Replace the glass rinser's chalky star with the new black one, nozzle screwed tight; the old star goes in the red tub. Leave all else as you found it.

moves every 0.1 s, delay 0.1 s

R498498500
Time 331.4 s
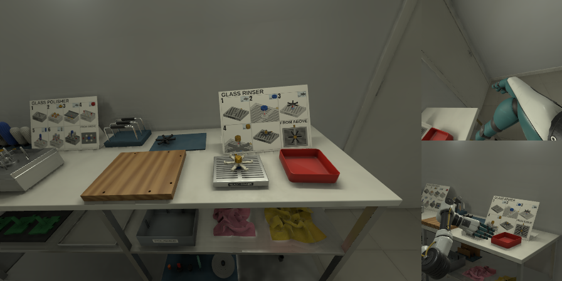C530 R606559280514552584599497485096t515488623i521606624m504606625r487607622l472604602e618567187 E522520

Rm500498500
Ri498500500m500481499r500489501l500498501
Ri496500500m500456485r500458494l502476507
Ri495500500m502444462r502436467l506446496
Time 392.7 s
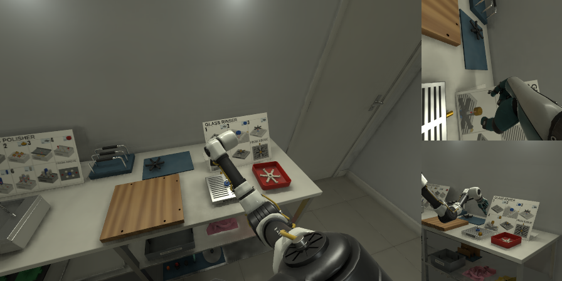C536 R505641409528588539419500558033t515513624i515581625m506543574r490540566l479539560e543623307 E464536

B525520570
B522518564
B518515553
B514511540
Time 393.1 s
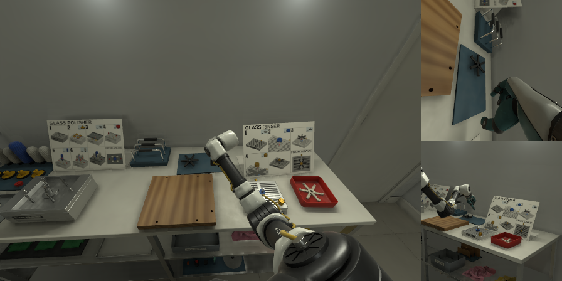C536 R507641408529588539419501559033t515513624i515581625m506543574r490540566l479539560e543623307 E464536

B508506523
hold
hold
hold
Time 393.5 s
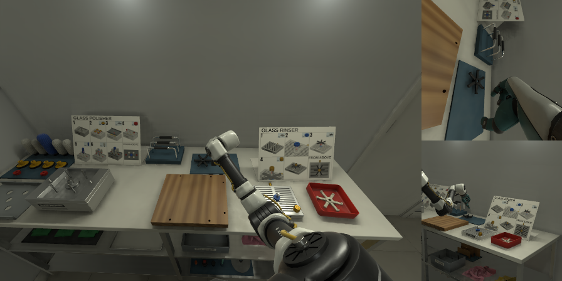C536 R507641409529588539419501559033t515513624i515581625m506543574r490540566l479539560e543623308 E464536

hold
hold
R489504506500499500500
R482510514501498499500
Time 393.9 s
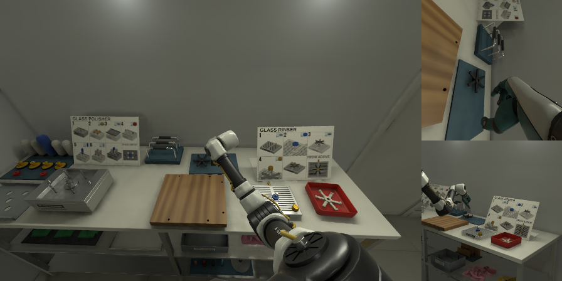C536 R506641410528588539419501558033t515513624i515581625m506543574r490540566l479539560e540623309 E464536

R472517523501496499500
R467520528502495499500
R463521530502495499500
R464521529503495499500
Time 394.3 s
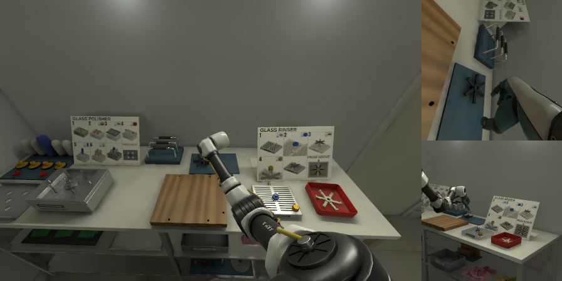C536 R494649420527587541416501554033t515513624i515581625m506543574r490540566l479539560e525618314 E464536

R469521523502496500500
R479521516502497500500
R489518508
R496514502
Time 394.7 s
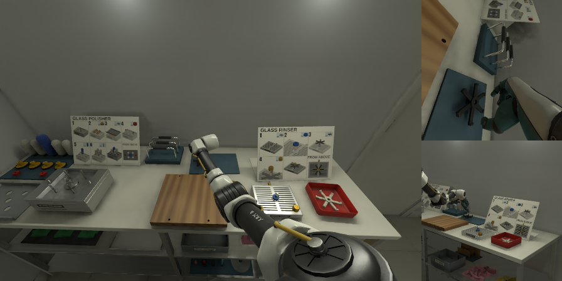C536 R485658428526586544413501550033t515513624i515581625m506543574r490540566l479539560e514610319 E464536

R500509499
R500505499
hold
R499499499
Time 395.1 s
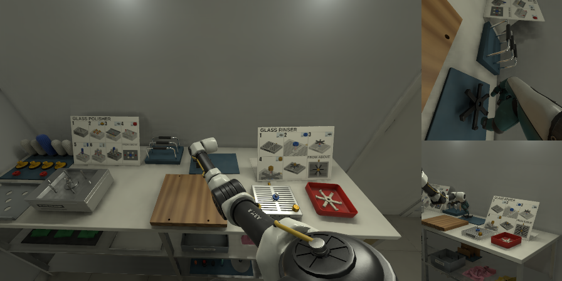C536 R485661428526586544413500550033t515513624i515581625m506543574r490540566l479539560e513609320 E464536

hold
R500498498
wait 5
R500497498
hold
hold
hold
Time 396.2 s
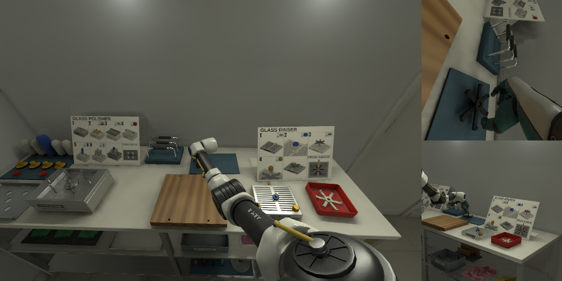C536 R485661428526586544413500550033t515513624i515581625m506543574r490540566l479539560e513609320 E464536

R501509497501499500500
R501519497
R501524497
R499517498
R499509498
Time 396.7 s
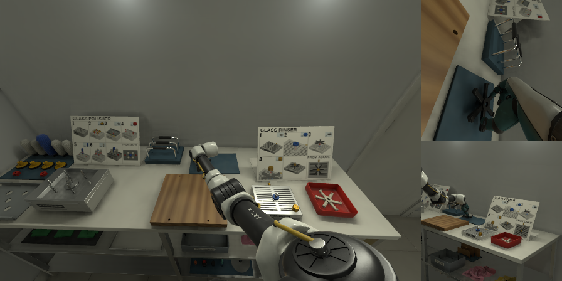C536 R485668428525586545413500549033t515513624i515581625m506543574r490540566l479539560e512608320 E464536

hold
hold
hold
hold
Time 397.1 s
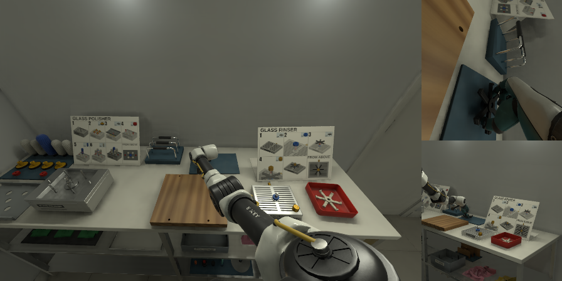C536 R485670428525586545413500549033t515513624i515581625m506543574r490540566l479539560e511607321 E464536

R500498498t500506500i500494500
Rt500512500i500488500
Ri500488500
Rt500503500i500496500
Rt501512497i502487497m500500498r500500498l500500498
